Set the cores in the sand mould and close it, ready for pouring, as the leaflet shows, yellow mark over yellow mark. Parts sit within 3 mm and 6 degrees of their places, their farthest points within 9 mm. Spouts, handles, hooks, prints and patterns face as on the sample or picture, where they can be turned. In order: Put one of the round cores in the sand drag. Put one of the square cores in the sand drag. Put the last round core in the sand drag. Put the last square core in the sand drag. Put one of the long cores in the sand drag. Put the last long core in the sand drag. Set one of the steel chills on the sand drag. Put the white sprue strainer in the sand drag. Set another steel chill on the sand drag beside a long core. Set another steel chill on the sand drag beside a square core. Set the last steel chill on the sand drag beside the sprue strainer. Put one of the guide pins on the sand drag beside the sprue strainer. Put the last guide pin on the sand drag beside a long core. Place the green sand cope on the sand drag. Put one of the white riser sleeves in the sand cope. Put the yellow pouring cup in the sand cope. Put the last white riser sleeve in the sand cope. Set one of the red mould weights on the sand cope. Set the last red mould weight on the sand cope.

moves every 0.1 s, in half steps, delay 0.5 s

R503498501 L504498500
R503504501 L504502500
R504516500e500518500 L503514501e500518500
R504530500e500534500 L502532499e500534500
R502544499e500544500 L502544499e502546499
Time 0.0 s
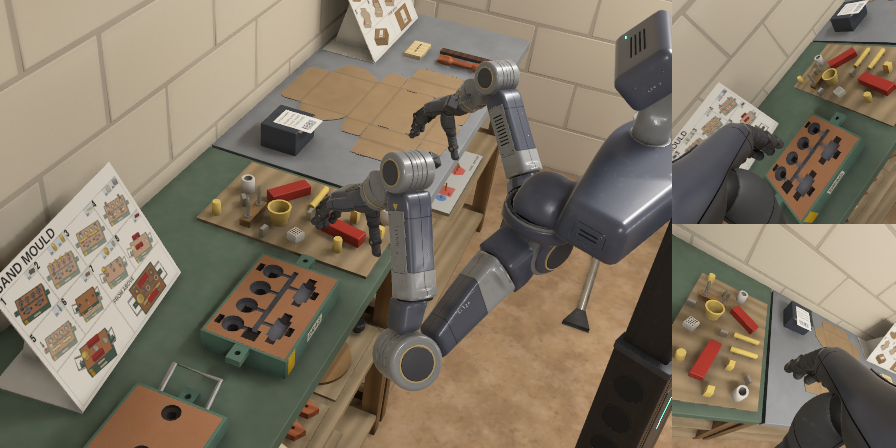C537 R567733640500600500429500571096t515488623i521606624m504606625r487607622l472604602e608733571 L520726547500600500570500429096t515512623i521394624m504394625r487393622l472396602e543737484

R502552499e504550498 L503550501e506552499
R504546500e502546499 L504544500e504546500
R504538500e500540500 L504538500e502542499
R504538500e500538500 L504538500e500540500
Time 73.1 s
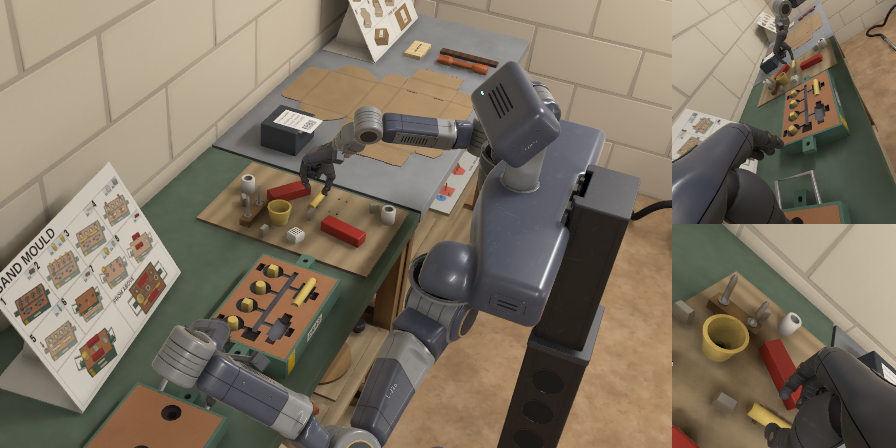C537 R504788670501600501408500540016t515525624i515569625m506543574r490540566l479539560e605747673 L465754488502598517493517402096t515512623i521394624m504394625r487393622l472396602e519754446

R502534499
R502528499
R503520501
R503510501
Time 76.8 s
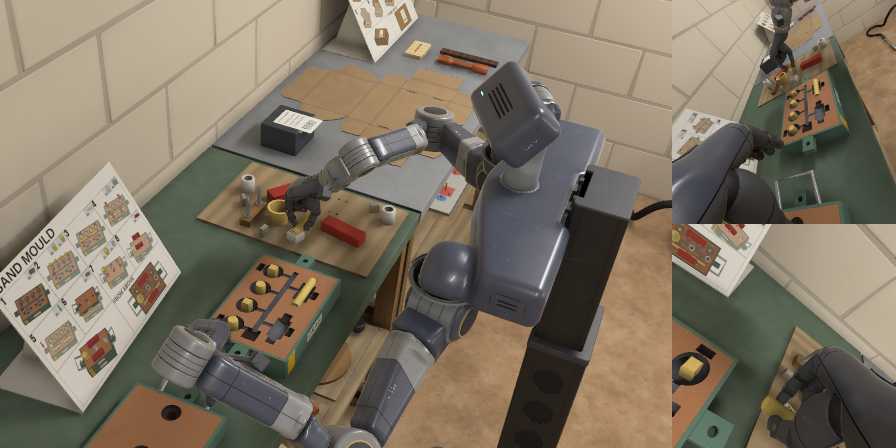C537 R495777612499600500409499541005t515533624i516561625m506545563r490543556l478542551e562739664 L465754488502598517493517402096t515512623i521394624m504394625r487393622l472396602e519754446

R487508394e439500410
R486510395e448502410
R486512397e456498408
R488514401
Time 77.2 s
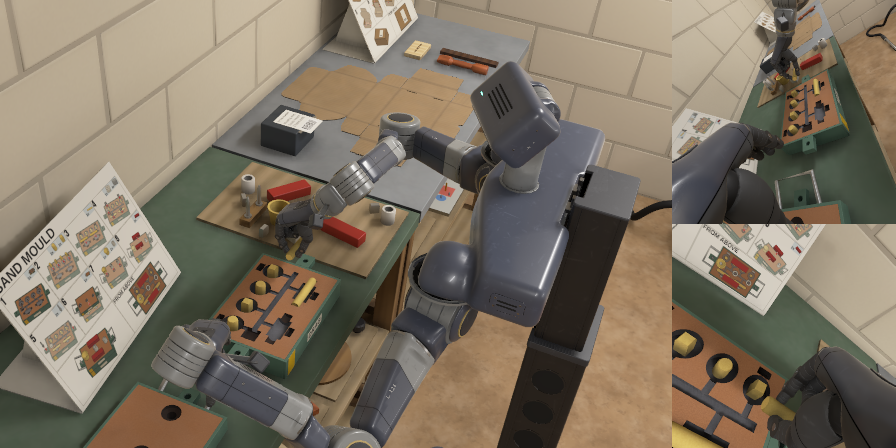C537 R492777589500600501409499540005t515533624i516561625m506545563r490543556l478542551e543738648 L465754488502598517493517402096t515512623i521394624m504394625r487393622l472396602e519754446

R489516411498498501500
R493520428
R496522453
R498524474
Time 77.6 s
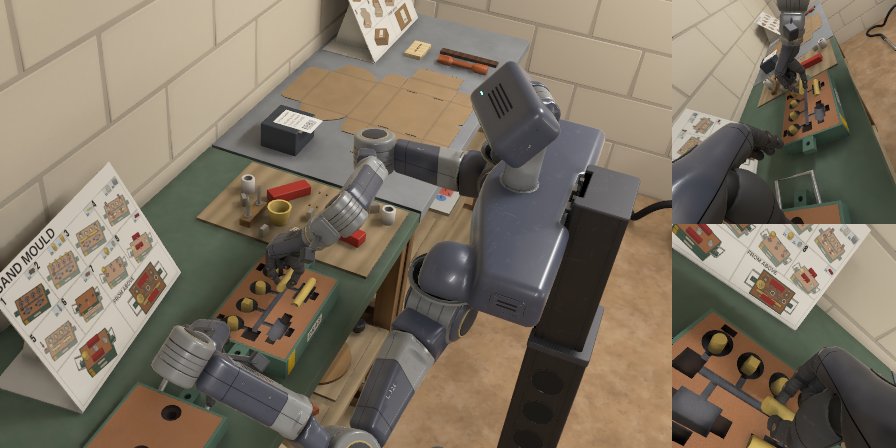C537 R488779565500600500408500540005t515533624i516561625m506545563r490543556l478542551e531738627 L465754488502598517493517402096t515512623i521394624m504394625r487393622l472396602e519754446

R500516491
hold
hold
hold
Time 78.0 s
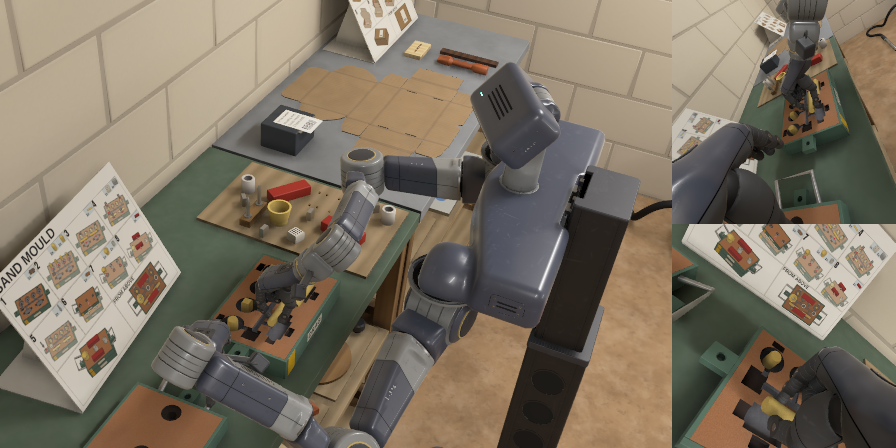C537 R485783547500600500408500540005t515533624i516561625m506545563r490543556l478542551e527740612 L465754488502598517493517402096t515512623i521394624m504394625r487393622l472396602e519754446

hold
R503498501
R503500501502500499500e498492496
R505502502
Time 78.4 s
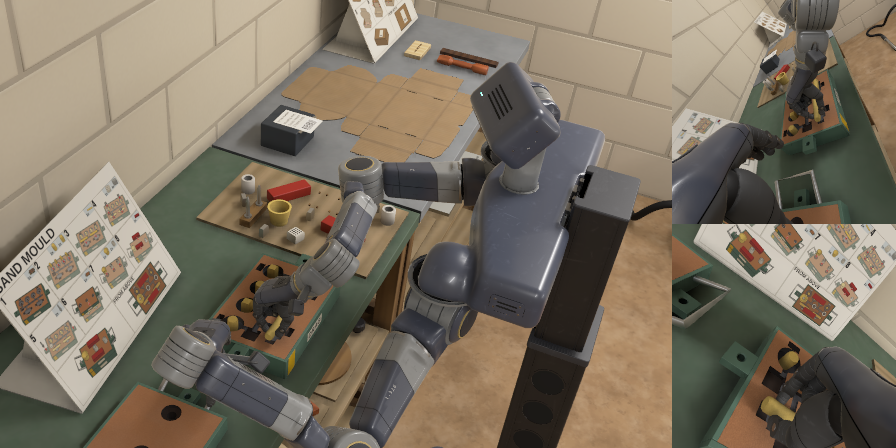C537 R485786544500600500408500540005t515533624i516561625m506545563r490543556l478542551e527741611 L465754488502598517493517402096t515512623i521394624m504394625r487393622l472396602e519754446

R505504502
R505508502502500499500
R504510503
R504510503
R501506502
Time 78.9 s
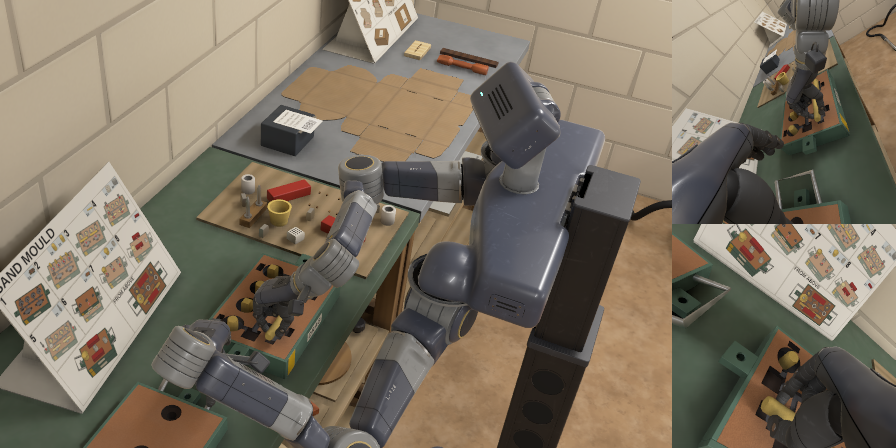C537 R485786544500600500408500540005t515533624i516561625m506545563r490543556l478542551e527740610 L465754488502598517493517402096t515512623i521394624m504394625r487393622l472396602e519754446

R503502501
hold
hold
Rt501508498i501493498
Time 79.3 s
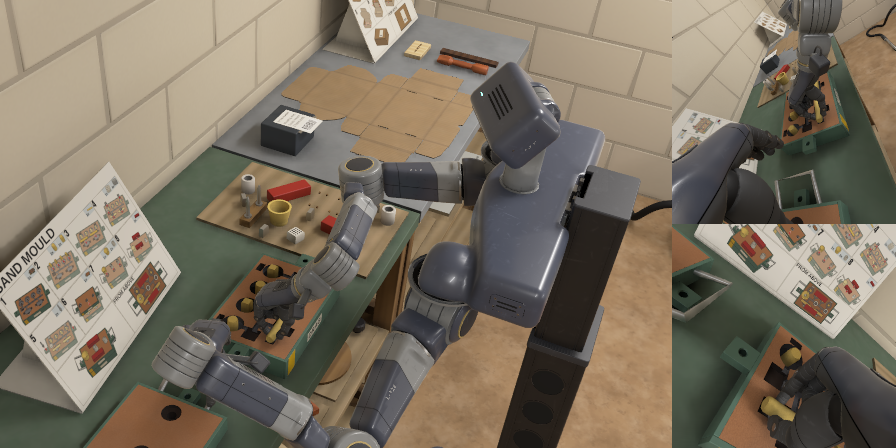C537 R486789545500600501408500540005t515533624i516560625m506545563r490543556l478542551e527741610 L465754488502598517493517402096t515512623i521394624m504394625r487393622l472396602e519754446

Rt500503499i500498499
Rt500499500i500501500
Rt500498500i500502500
Rt500497500i500503500
hold
R503498501t500495500i500505500m500500501
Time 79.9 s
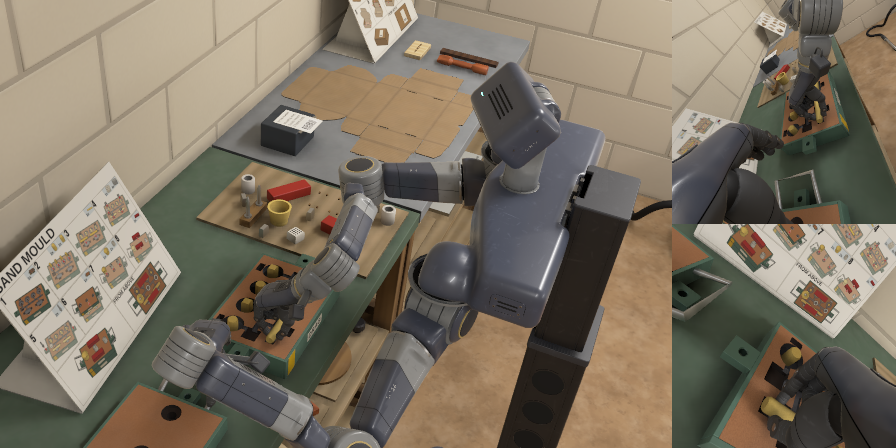C537 R485789545500600501408500540005t515533624i516560625m506545563r490543556l478542551e527741610 L465754488502598517493517402096t515512623i521394624m504394625r487393622l472396602e519754446

R503484505500498500500t500490501i499510501m500500502r500499502l500499501
R504468513500494500500t500491501i499510501m500498507r500498506l501498505
R509466540500484500500t500495500i500504500m500498508r500498504l501499504
R513474565498474501500t500499500m500499507r500499506l501499506e519488587
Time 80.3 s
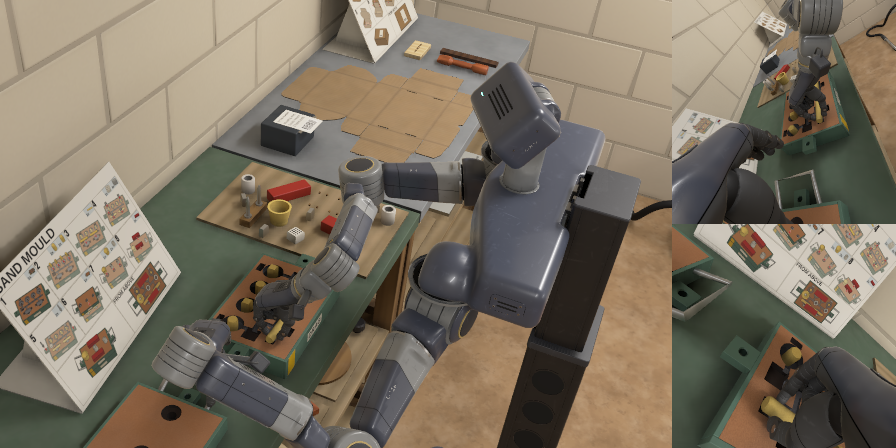C537 R485789545500600501408500540007t515531624i516562625m506545563r490543556l478542551e527741610 L465754488502598517493517402096t515512623i521394624m504394625r487393622l472396602e519754446

R514482582498468501500i500499500m500501505r500499505e533488611
R516486590500464500500r500499505l500499504
R516490590500462500500r500500502l500500502
R515492589500462500500m500500501r500500501
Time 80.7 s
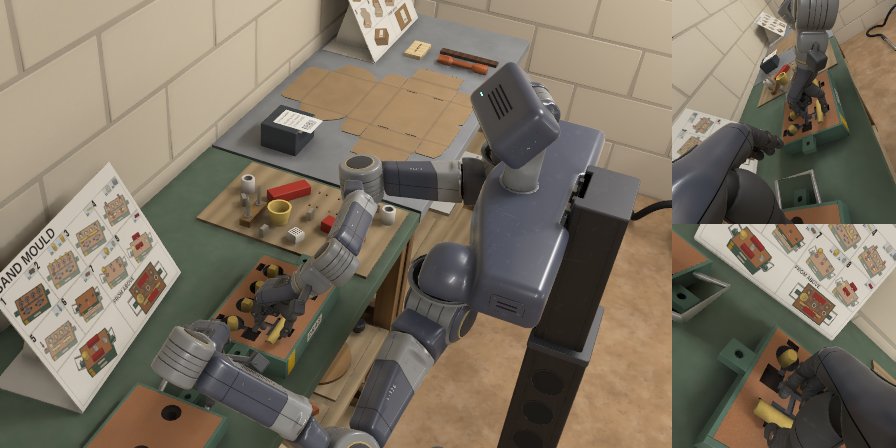C537 R486785547500600501407500536020t515522624i515572625m506543567r490541560l478540554e528739616 L465754488502598517493517402096t515512623i521394624m504394625r487393622l472396602e519754446

R515494589500464500500e580506597
R514496591500464500500e586500587
R514496591500464500500
R514496591500464500500
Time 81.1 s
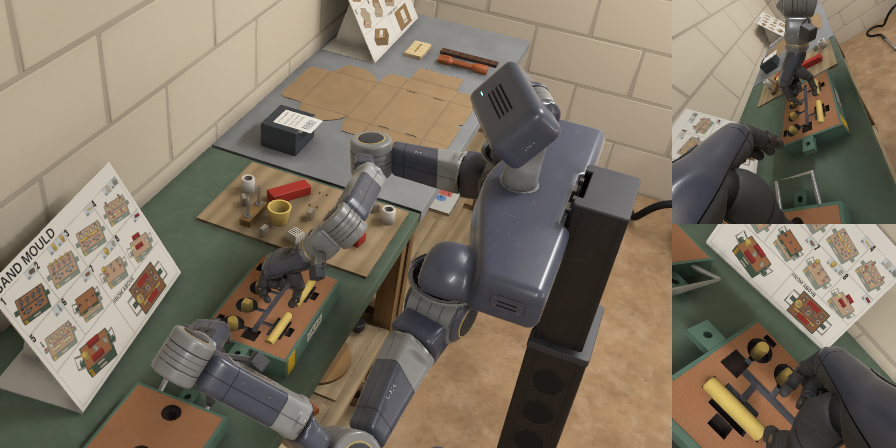C537 R488781565500600501401500511020t515522624i515572625m506544574r490540565l478539559e538739641 L465754488502598517493517402096t515512623i521394624m504394625r487393622l472396602e519754446

R514498591499462498500
R515500593499462498500
R514500591500464500500
R514500591501464502500e564510520
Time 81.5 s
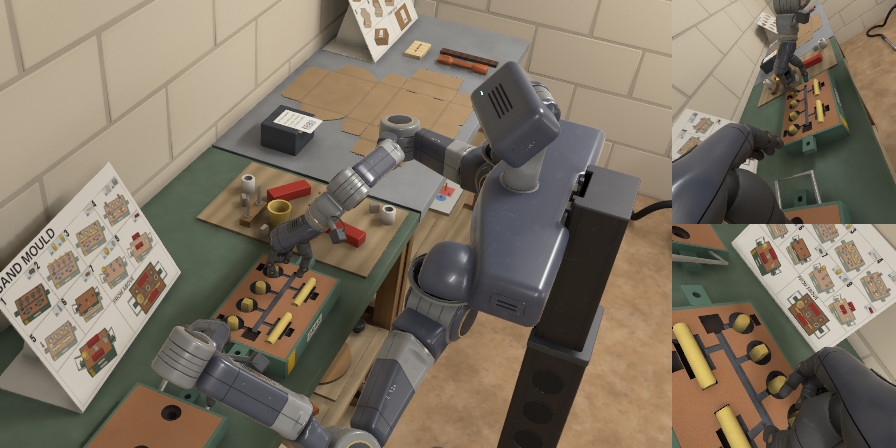C537 R491780585499600501401499483020t515522624i515572625m506544574r490540566l478539560e557740661 L465754488502598517493518402096t515512623i521394624m504394625r487393622l472396602e519754446

R516502590500462500500
R516504590500462500500
R514504589502462499500
R514504589502462499500
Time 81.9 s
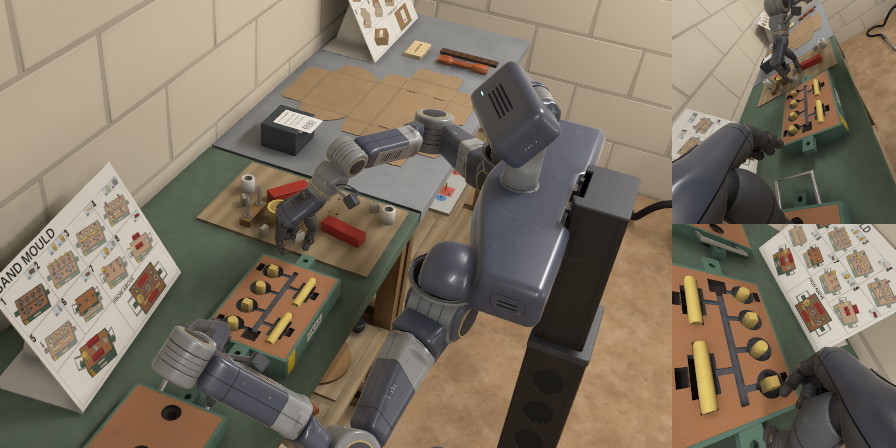C537 R494780605500600500410500457020t515522624i515572625m506544574r490540566l478539560e576743670 L465754488502598517493517402096t515512623i521394624m504394625r487393622l472396602e519754446

R516508590500462500500e503500501
R515510589500462500500e494494501
R514512587503464501500e484492499
R514516580503466501500e479492497
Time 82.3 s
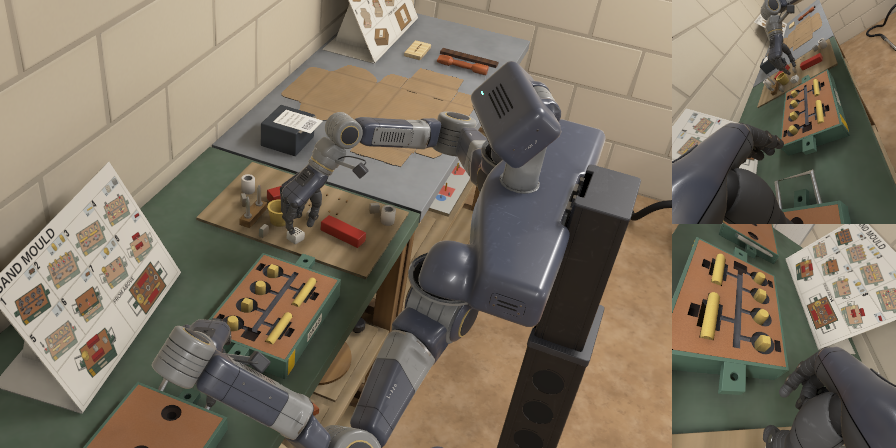C537 R497780625500600499425499433020t515522624i515571625m506544574r490540566l478539560e585746672 L465754488502598517493517402096t515512623i521394624m504394625r487393622l472396602e519754446

R510522560502474499500e478496496
R505524533500484500500e482500496
R504514513
hold
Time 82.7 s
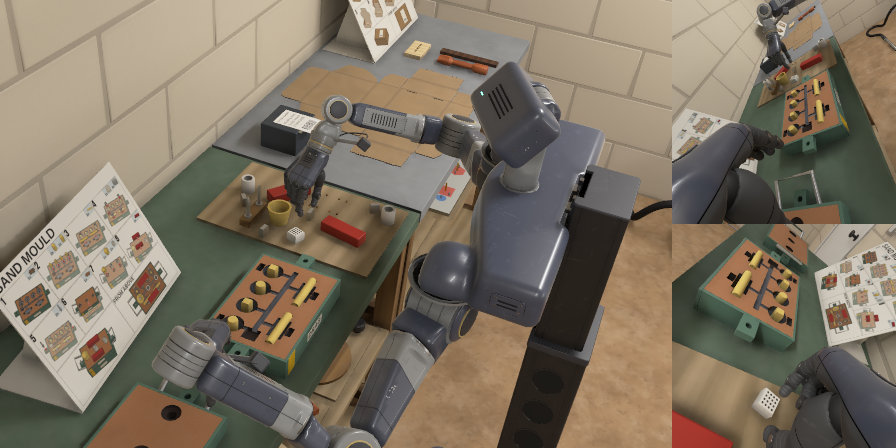C537 R499782645500600499447499415020t515522624i515571625m506544574r490540566l478539560e585746672 L465754488502598517493517402096t515512623i521394624m504394625r487393622l472396602e519754446

R503500501
hold
R502504499
R502520499502500499500
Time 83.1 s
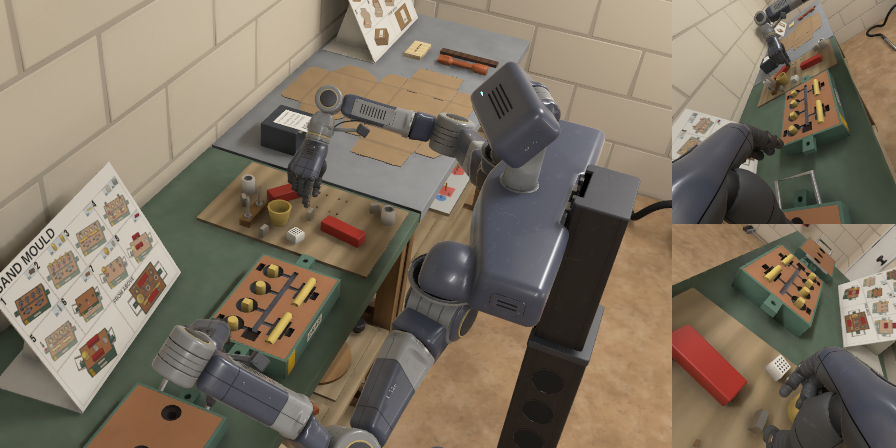C537 R501787657500600499462499408020t515522624i515571625m506544574r490540566l478539560e582746671 L465754488502598517493517402096t515512623i521394624m504394625r487393622l472396602e519754446

R503536501
R504538500
R504530500
R503514501
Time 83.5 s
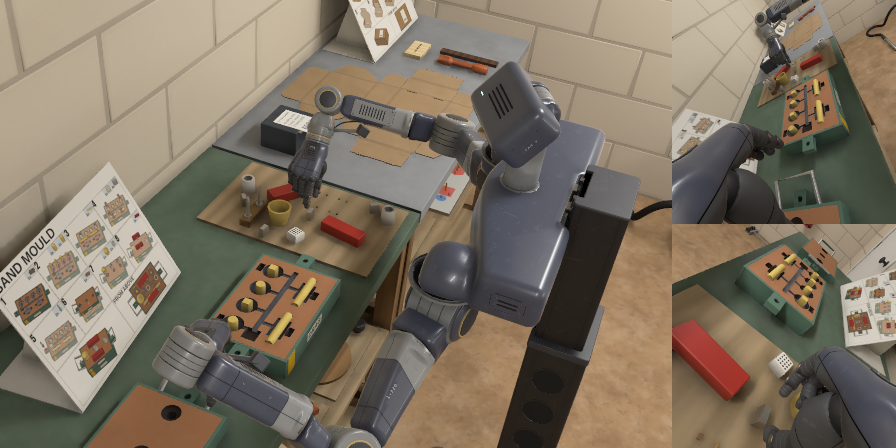C537 R501787657500600499462499408020t515522624i515571625m506544574r490540566l478539560e582746671 L465754488502598517493517402096t515512623i521394624m504394625r487393622l472396602e519754446

hold
hold
Rt500505500i500495500
R502500499
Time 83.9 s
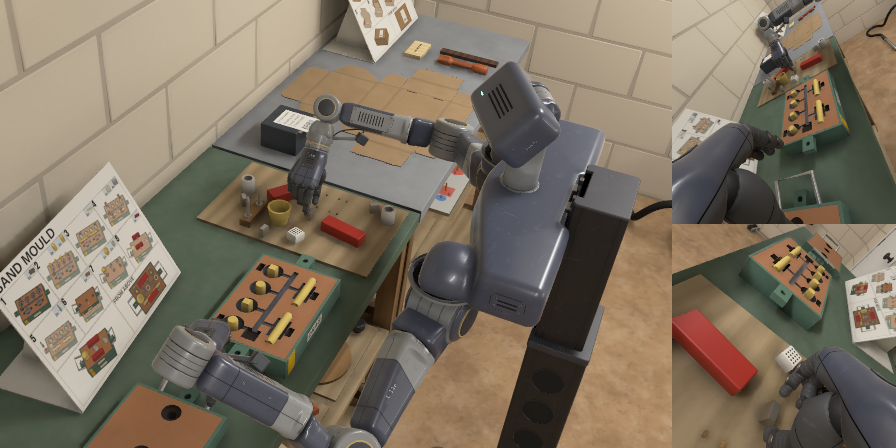C537 R501794657500600500462500408020t515522624i515571625m506544574r490540566l478539560e583750670 L465754488502598517493517402096t515512623i521394624m504394625r487393622l472396602e519754446

Ri500495500
Rt500504500i500495500
Rt500504500i500495500
Rt500504500i500495500
Rt500503499i500497499
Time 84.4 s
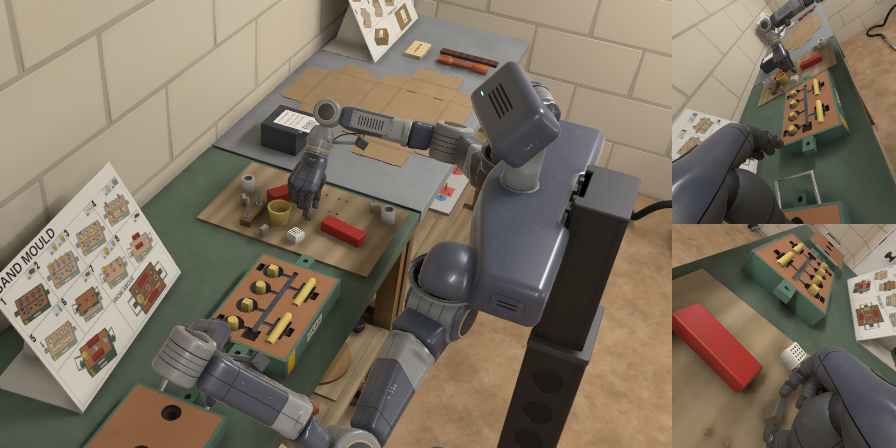C537 R501796657500600500462500408016t515525624i515569625m506544574r490540566l478539560e583750670 L465754488502598517493517402096t515512623i521394624m504394625r487393622l472396602e519754446

Rt500508497i501492497m500500498r500500498l501500498
Rt501513496i502487495m500500497r500500497
Rt501514496i502487496m500500497r500500497l501500497
R501488497m500500497r500500497
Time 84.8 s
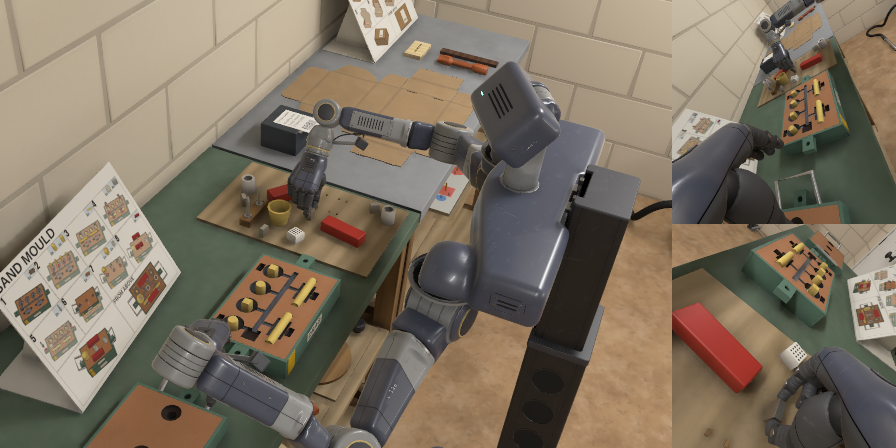C537 R501796657500600500462500408011t515528625i515564626m506544574r490540566l478539560e583750670 L465754488502598517493517402096t515512623i521394624m504394625r487393622l472396602e519754446

R498472492m500500497r500500497l501500497
R490460471i502487496m500500497r500500497
R478458444500502500500m500500497r500500497l500500498e478480500
R469462424m500500497r500501497l500500498e470478497
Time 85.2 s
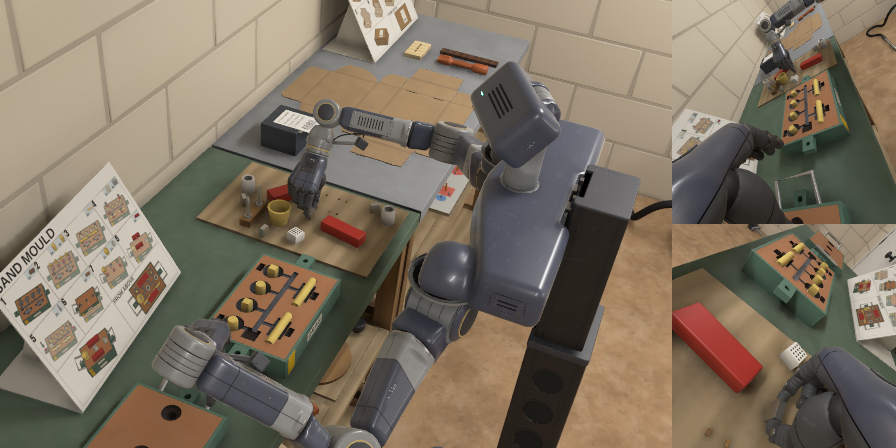C537 R501796657500600500462500408009t515529624i515563625m507544572r490540563l479539557e583750670 L465754488502598517493517402096t515512623i521394624m504394625r487393622l472396602e519754446

R463468413
R461472408m500500497r500501498l500501498
R462476407e449486483
R463482409
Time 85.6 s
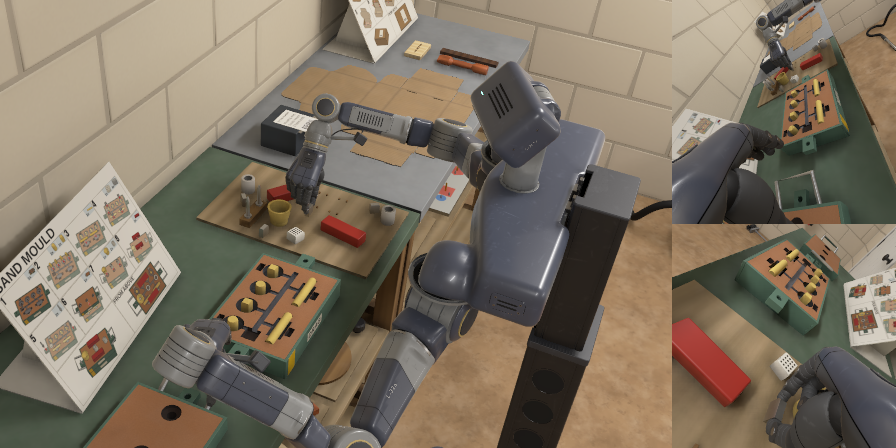C537 R498788650500600500461500408009t515529624i515563625m507544568r490540560l479539554e580747670 L465754488502598517493517402096t515512623i521394624m504394625r487393622l472396602e519754446

R463484409m500501498r499501499l500501499
R461486410501502502500
R461492410e444486468
R465498417r500502499l500501500e447488466
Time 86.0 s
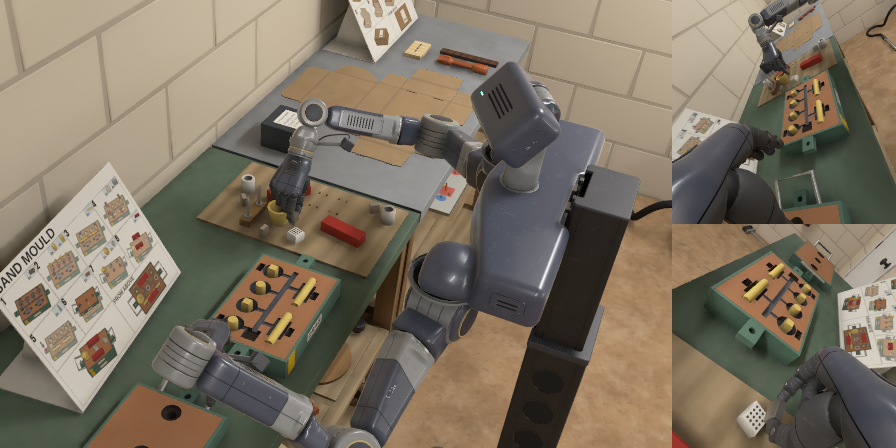C537 R489782630501600500461501408009t515529624i515563625m507544565r490541557l479540552e571744667 L465754488502598517493517402096t515512623i521394624m504394625r487393622l472396602e519754446

R471504429e456500466
R480512447e469504473
R490522471e482510482
R497520490e494510492
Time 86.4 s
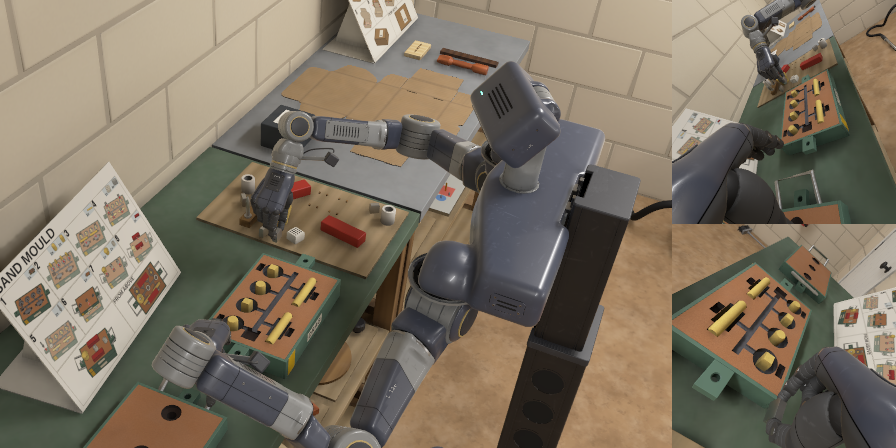C537 R480780610501600501461501408010t515529624i515563625m507545563r490542556l478541551e558742661 L465754488502598517493517402096t515512623i521394624m504394625r487393622l472396602e519754446

hold
hold
R503498501
hold
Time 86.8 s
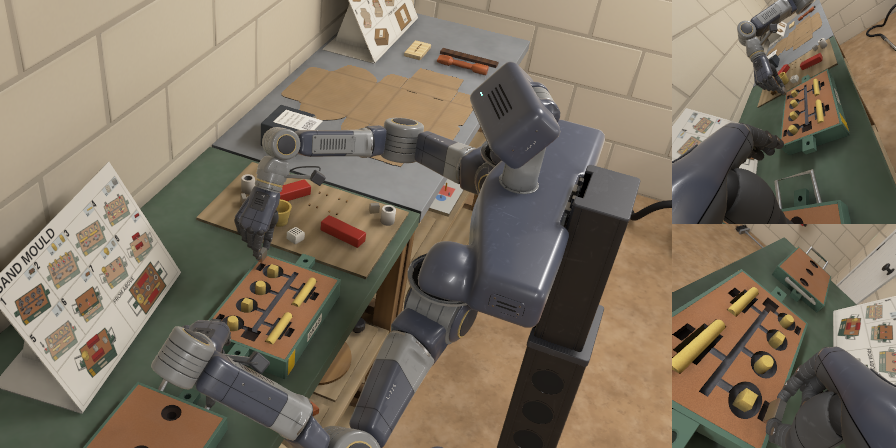C537 R475783598501600501460501408010t515529624i515563625m507545563r490543556l478542551e551742655 L465754488502598517493517402096t515512623i521394624m504394625r487393622l472396602e519754446

R504500500499500503500
R504500500498500505500
R504502500498500505500
R504506500
R503508501
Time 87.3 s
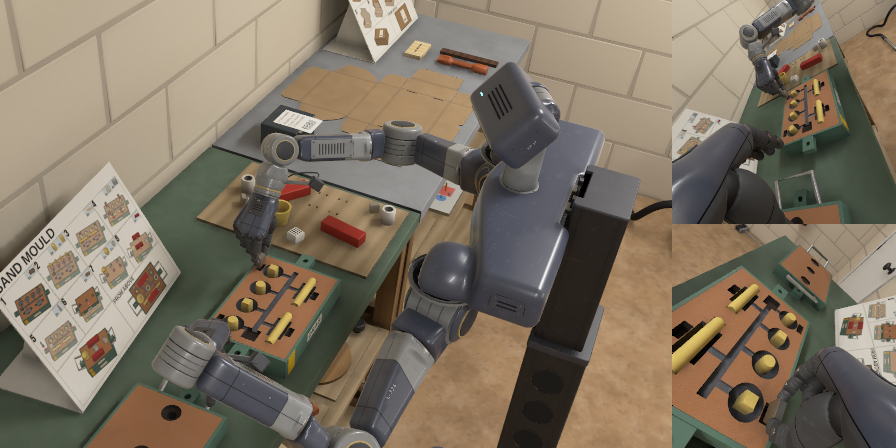C537 R475784597500600501460501408010t515529624i515563625m507545563r490543556l478542551e551743655 L465754488502598517493517402096t515512623i521394624m504394625r487393622l472396602e519754446

R503508501
R503508501
R503508501
R503508501
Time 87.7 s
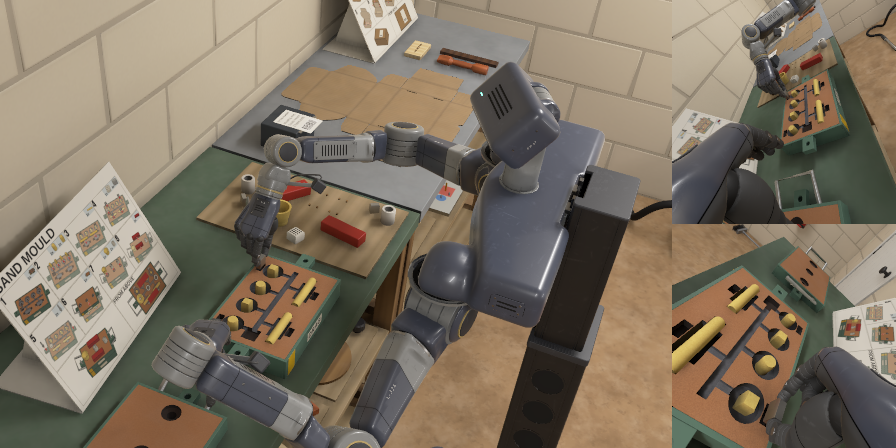C537 R475785597497600500461499408010t515529624i515563625m507545563r490543556l478542551e553745656 L465754488502598517493517402096t515512623i521394624m504394625r487393622l472396602e519754446

R503508501
R503506501
hold
hold
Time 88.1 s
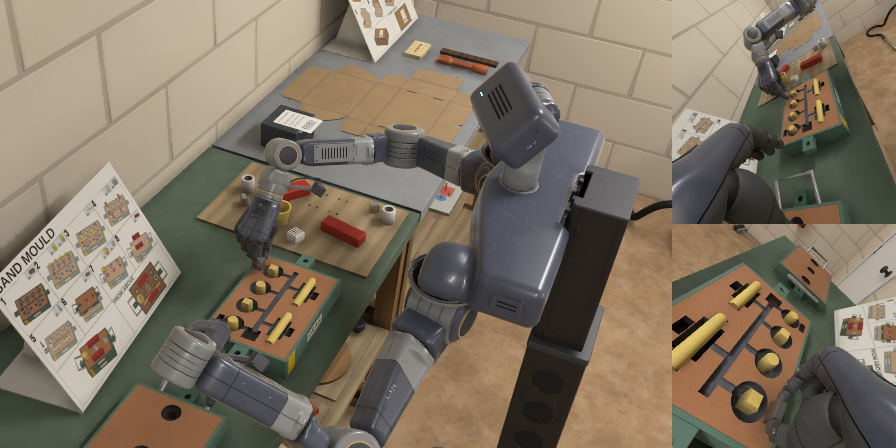C537 R475787597497600500460499408010t515529624i515563625m507545563r490543556l478542551e553746656 L465754488502598517493517402096t515512623i521394624m504394625r487393622l472396602e519754446

Rt501507498i501494498
Rt501500500i500499500
Rt500498500i500501500
Rt500497500i500503500
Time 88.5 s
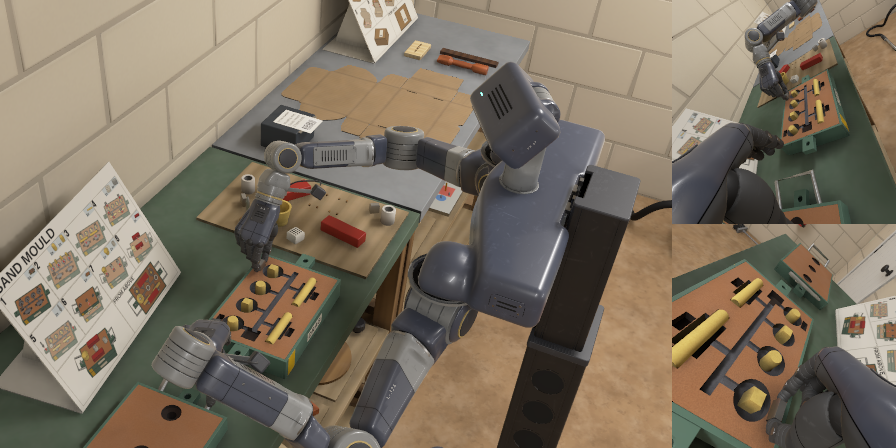C537 R475789597497600500460499408010t515529624i515563625m507545563r490543556l478542551e553747655 L465754488502598517493517402096t515512623i521394624m504394625r487393622l472396602e519754446

Rt500497500i500504500
Rt500497500i500503500
hold
Rt500497500
R503490501t500491500i500509500m500499504r500498504l501498502
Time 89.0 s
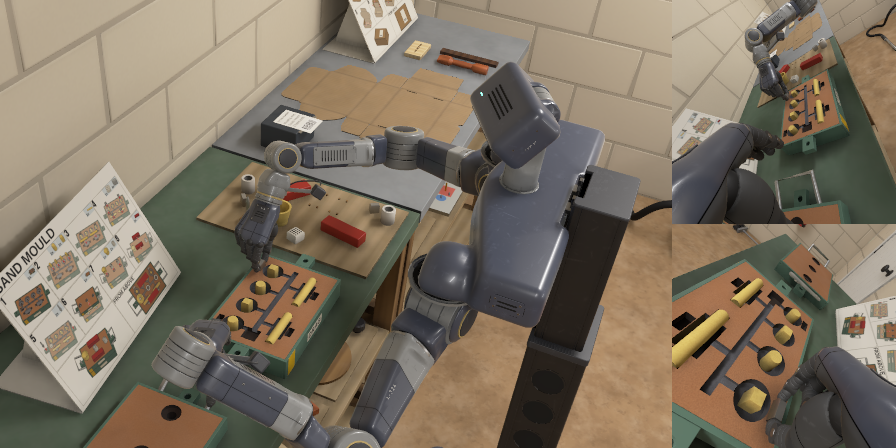C537 R475789597497600500460499408012t515528624i515565625m507545563r490543556l478542551e553747655 L465754488502598517493517402096t515512623i521394624m504394625r487393622l472396602e519754446

R504472503t500490500i500511500m500499506r500499503l500499503
R510460515500504500500t500494500i500507500m500500506r500498507l501498506
R520462539499510498500t500499500i500501500m499500506r500500504e523480524
R532472564499516498500m499500505r500500504l500500503e546486538
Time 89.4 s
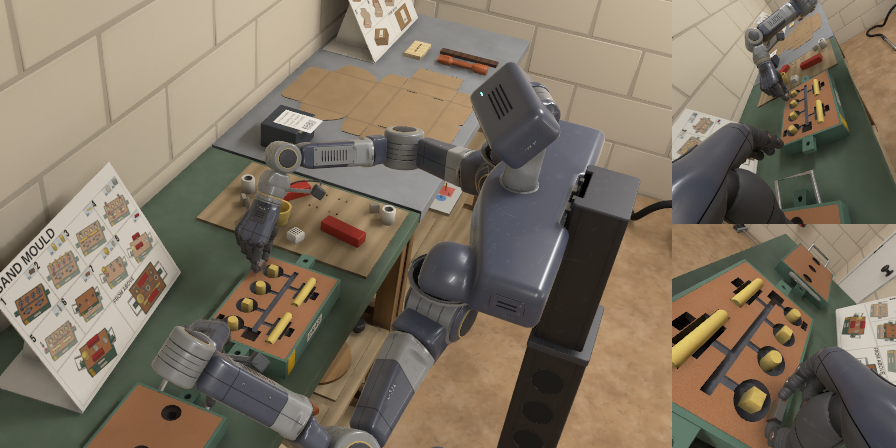C537 R475789597497600500460499408016t515525624i515567625m507545563r490543556l478542551e553747655 L465754488502598517493517402096t515512623i521394624m504394625r487393622l472396602e519754446

R542484584499520498500m500499504r500500502l500500502e562498543
R547494593499522498500r500500502l500500502e572506542
R545502594499524498500e574506537
R543512590499524498500r500499501
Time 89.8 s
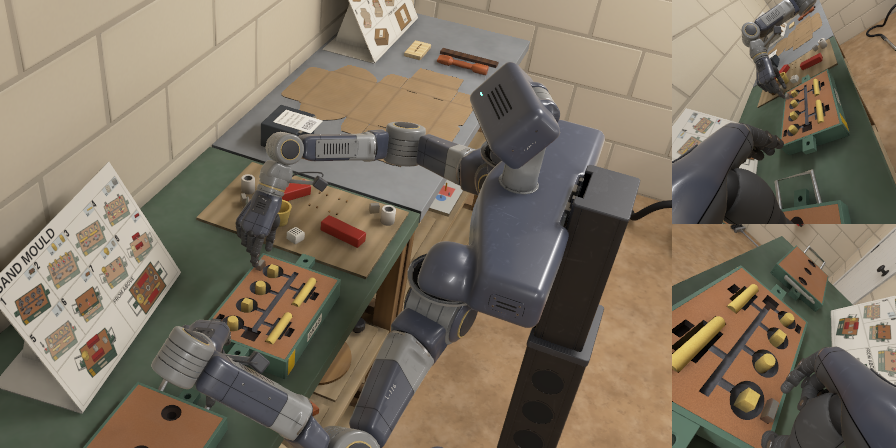C537 R477782601498600500457499410028t515517624i515577625m507544570r490541562l479539557e555743658 L465754488502598517493518402096t515512623i521394624m504394625r487393622l472396602e519754446

R543520586499522498500r500499501
R534528568501516497500
R520532539502508499500
R509526518500504500500
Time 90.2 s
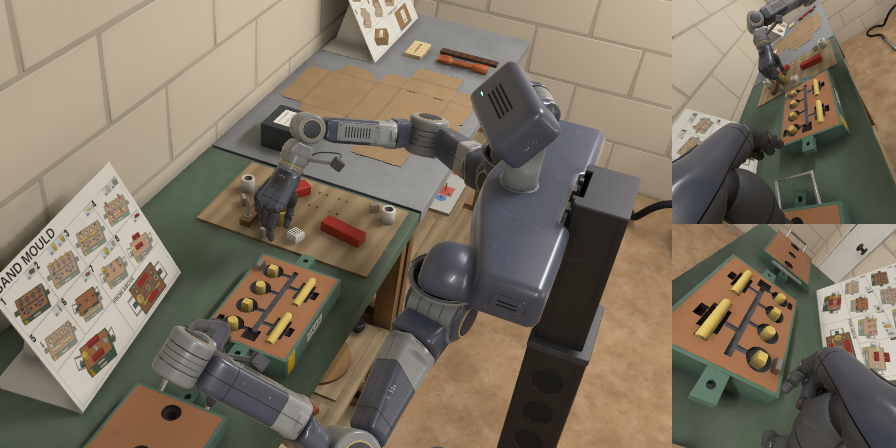C537 R486780621499600500442499418027t515518624i515576625m506543574r490541565l478539559e571744668 L465754488502598517493517402096t515512623i521394624m504394625r487393622l472396602e519754446

hold
hold
hold
R504518498502500499500e500500500
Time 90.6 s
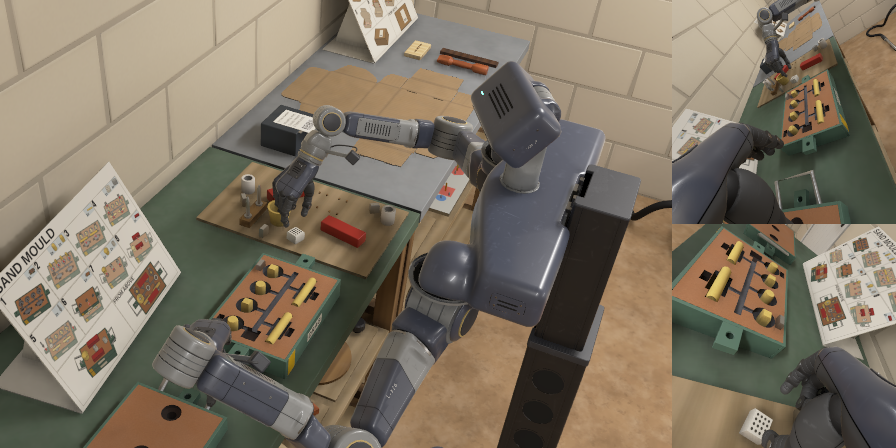C537 R493786635500600500433500426027t515518624i515576625m507543574r490540565l478539559e583749670 L465754488502598517493517402096t515512623i521394624m504394625r487393622l472396602e519754446

R502536499e501508497
R502536499
R502528499
R503516501
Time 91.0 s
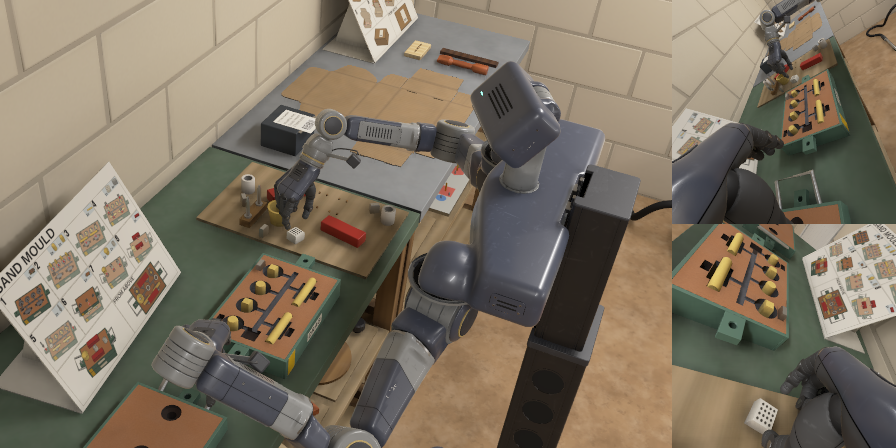C537 R493788636500600499432499427027t515518624i515576625m507543574r490540565l478539559e584749670 L465754488502598517493517402096t515512623i521394624m504394625r487393622l472396602e519754446

hold
hold
R502498499t500503500i500497500
Rt500504500i500496500
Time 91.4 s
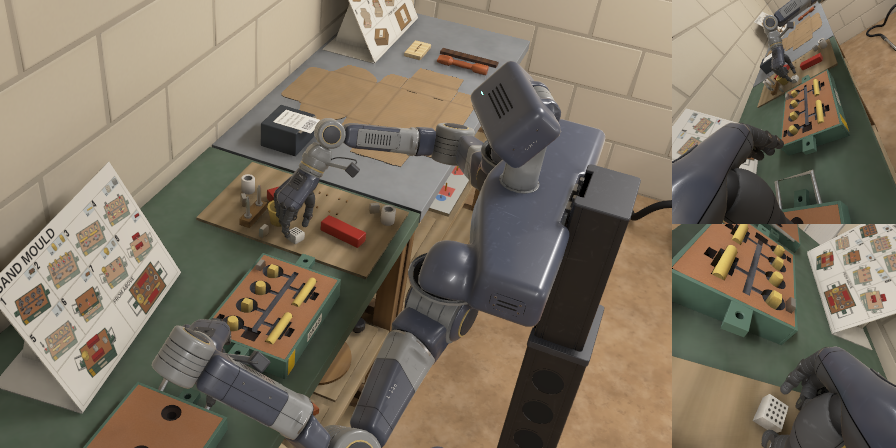C537 R493795635501600500432500427027t515518624i515576625m507543574r490540565l478539559e584752670 L465754488502598517493517402096t515512623i521394624m504394625r487393622l472396602e519754446

Ri500496500
Rt500503500i500496500
Rt500503500i500496500
Ri500496500
Rt500503500i500496500
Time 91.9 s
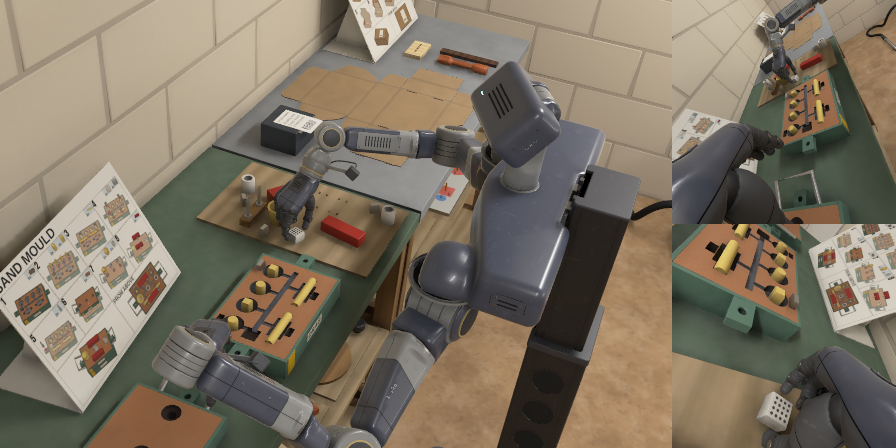C537 R493796635500600500432500427024t515519624i515574625m507543574r490540565l478539559e584752669 L465754488502598517493517402096t515512623i521394624m504394625r487393622l472396602e519754446

Ri500496500
Rt500503500i500496500
Rt500501500i500498499
Rt500507499i501493498m500500498r500500498l501500499
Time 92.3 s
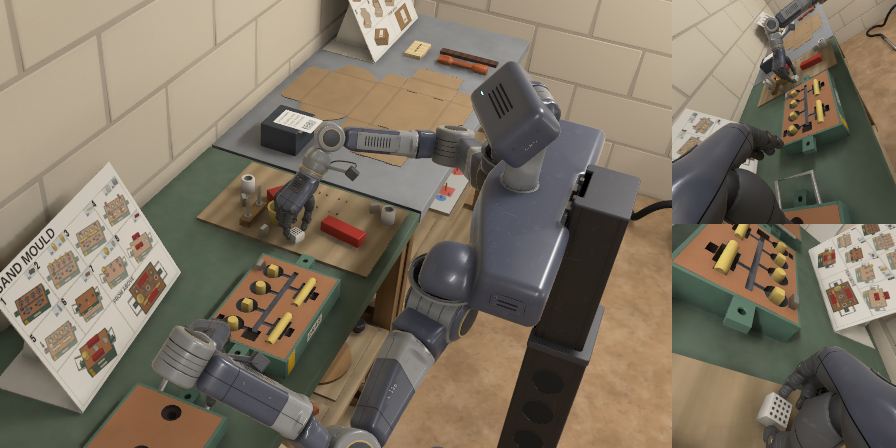C537 R493796635500600500432500427018t515523624i515569625m507543574r490540565l478539559e584752669 L465754488502598517493517402096t515512623i521394624m504394625r487393622l472396602e519754446

Rt501512497i502488496m500500497r500500497l501500497
R502496499t501513497m500500497
R502476495t501514497i501488497m500500497r500500497l501500497
R499454485m500500497r500500497
R492444457500496500500m500500497l500500498e472468503
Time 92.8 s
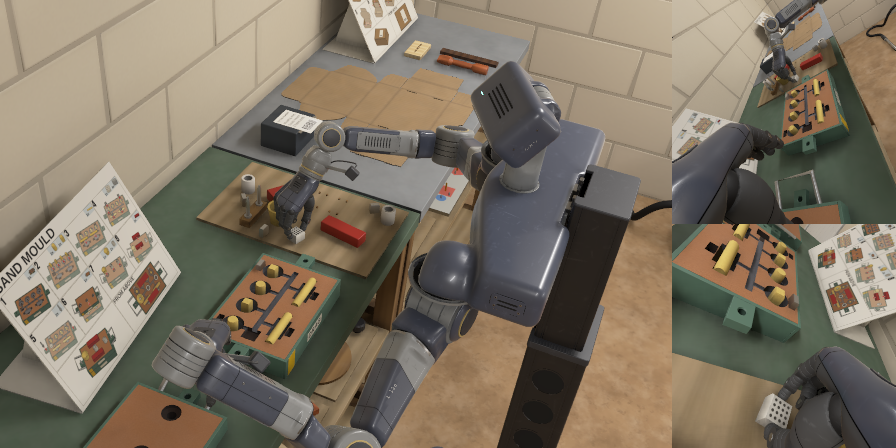C537 R493796635500600500432500427015t515524624i515566625m507543574r490540565l478539559e584752669 L465754488502598517493517402096t515512623i521394624m504394625r487393622l472396602e519754446

R486446427500492500500m500500497r500500497l500500498e456468497
R483454408500490500500e443474488
R481466400500488500500t501512497m500500497r500501497l500501498e437476482
R480474398500488500500e435478477
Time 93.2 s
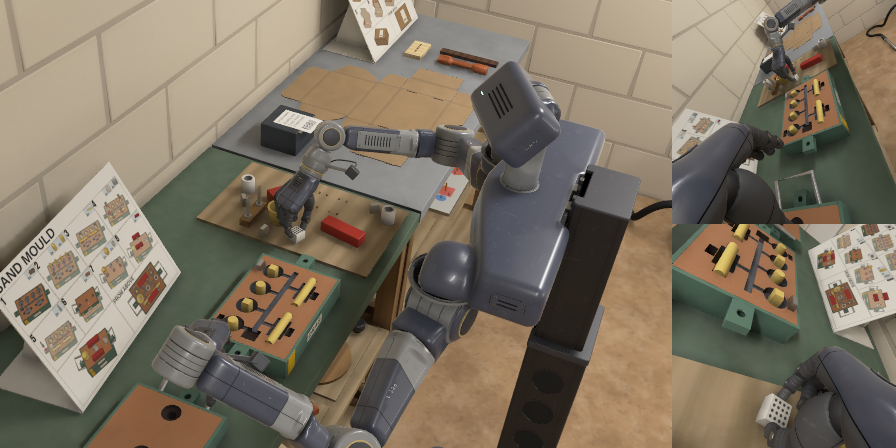C537 R493792635500600500432500427014t515526624i516565625m507543570r490540562l479540556e583750670 L465754488502598517493517402096t515512623i521394624m504394625r487393622l472396602e519754446

R480480398500490500500e434484471
R480484398500490500500m500501498r499501499l500501499e433486464
R480486398499488503500e432486458
R482490397499488503500e434490453
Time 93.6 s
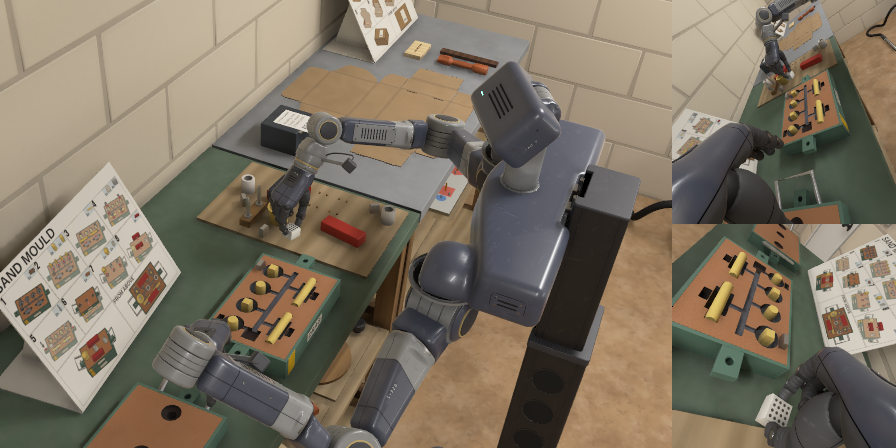C537 R489781618500600500437501422013t515526624i515565625m507543566r490540559l479540553e572744668 L465754488502598517493517402096t515512623i521394624m504394625r487393622l472396602e519754446

R482494397500490500500m500501499r500502499e432488445
R479496396500490500500e436492440
R479500396498488501500e441492436
R480504398498488501500
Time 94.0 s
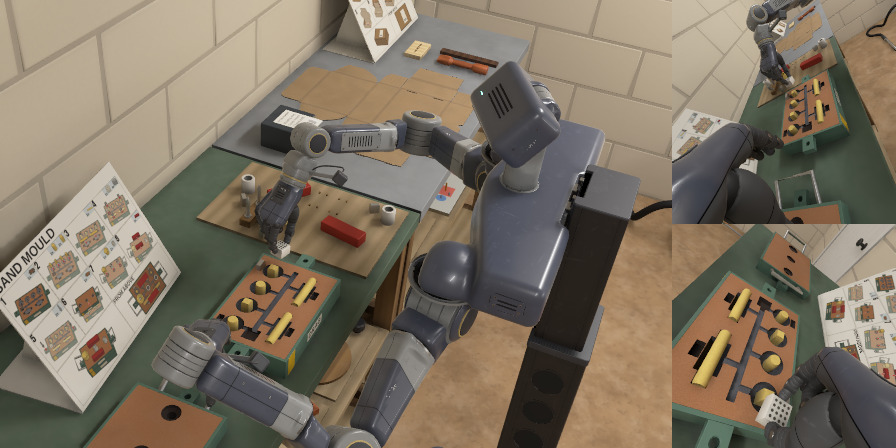C537 R484777595501600501444501417014t516526624i515565625m507544563r490542557l478541552e557740660 L465754488502598517493517402096t515512623i521394624m504394625r487393622l472396602e519754446

R482508402499490503500
R486516413499490503500
R489522429500492500500e470504441
R493526454500496500500
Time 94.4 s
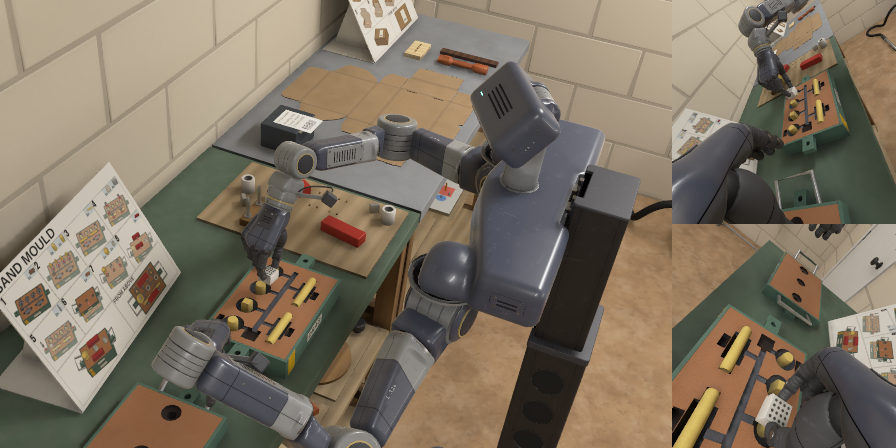C537 R479776571501600501451501413014t516526624i515565625m507545562r490543556l478541551e542737647 L465754488502598517493517402096t515512623i521394624m504394625r487393622l472396602e519754446

R496526479498498501500
R502518495
hold
R503500501t500513497
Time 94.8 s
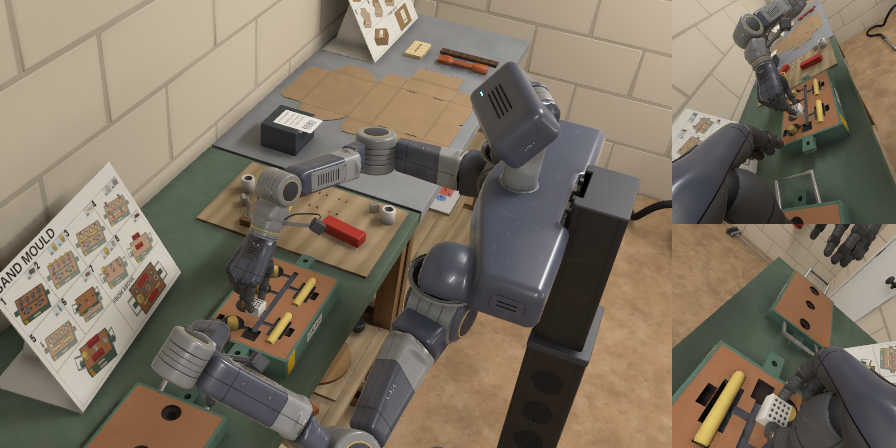C537 R475780550501600501459501409014t516526624i515565625m507545562r490543556l478541551e533738632 L465754488502598517493517402096t515512623i521394624m504394625r487393622l472396602e519754446

R503498501501500502500
R503498501
R503498501
R504500500503498501500
